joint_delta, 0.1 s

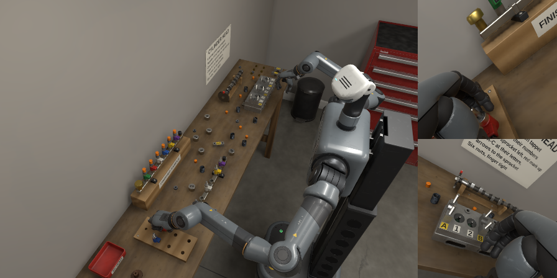R joints -46 55 58 118 -109 72 -169, 342 -522 160, 1 1 -100, 92 -40 0, 36, tips 17 21 123, 26 73 125, 6 73 124, -13 40 66. L joints 15 71 -26 99 50 -41 30, 621 423 40, 13 0 -99, -99 4 -13, 39, tips 17 -19 124, 26 -75 124, 6 -75 124, -13 -40 66. Torso joints 665. Base. Camera 211 963 1194, 26 -66 -71, -93 -36 0

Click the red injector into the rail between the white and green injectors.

Rt500499500i500499500m500501500r500500500 L500500500500500500500493t500494500i500504501m500504501r500500500 B500500500
